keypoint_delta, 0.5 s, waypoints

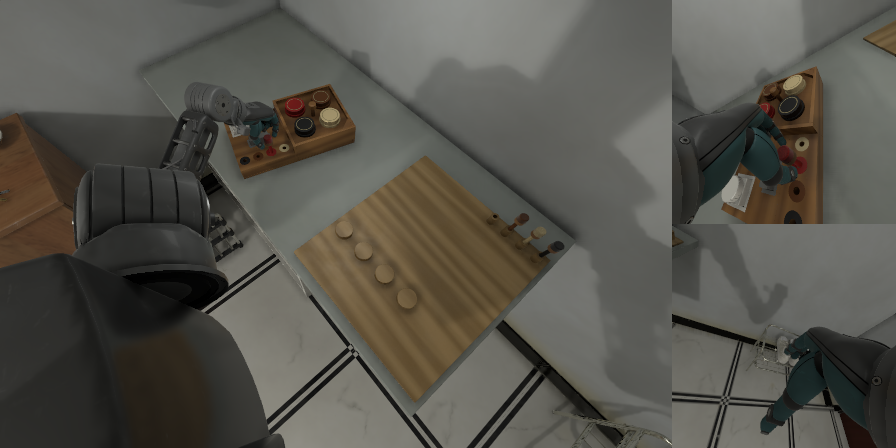R 342 572 -440, 0 100 0, 95 0 31, 96, tips 15 -12 123, 21 106 124, 4 106 125, -13 107 122. L -190 645 578, 1 100 -1, -57 0 -82, 23, tips 15 -21 124, 15 -73 125, 7 -45 69, -10 -40 63. Base. Head 72 64. Camera 1501, 0 90 44, 100 0 0

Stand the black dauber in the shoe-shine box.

R500500500t500500500i500500500m500500500r500500500 L506465493495500500501500508t500501500i500499500m499501506r500500503 B501500500 E499500
